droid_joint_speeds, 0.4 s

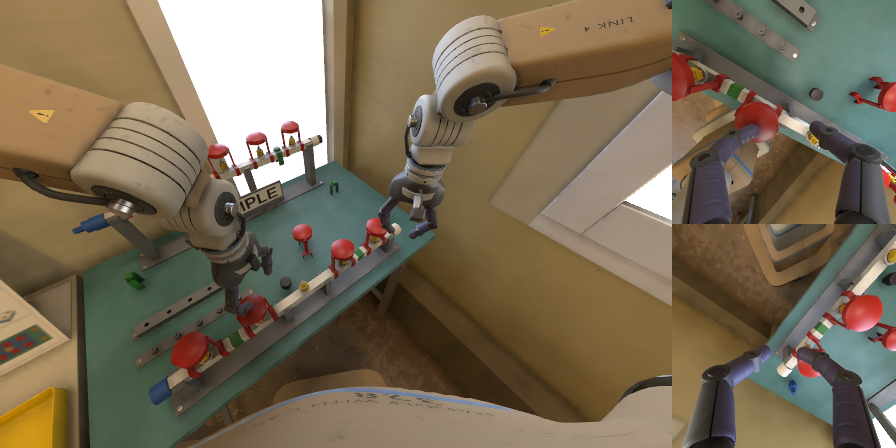R joints 122 23 -116 106 -69 24 107, 379 -201 212, -1 1 -100, 44 90 0, 30, tips 0 -23 146, 0 23 146. L joints 119 9 -114 120 -60 13 -8, 313 111 172, 5 -2 -100, 89 -45 5, 58, tips 0 38 146, 0 -36 143. Torso joints 540. Base. Camera 94 -12 587, 65 -10 -75, -15 -99 0

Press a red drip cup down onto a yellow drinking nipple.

[0.00, 0.00, 0.00, 0.00, 0.00, 0.00, 0.00, 0.77, 0.000, 0.000, 0.000, 0.000, 0.000, 0.000, 0.06, 0.04, 0.05, 0.07, -0.01, 0.00, 0.04, 0.34, 0.000, 0.023, 0.000, 0.000, -0.036, 0.003, 0.000, 0.000, 0.000, 0.000]
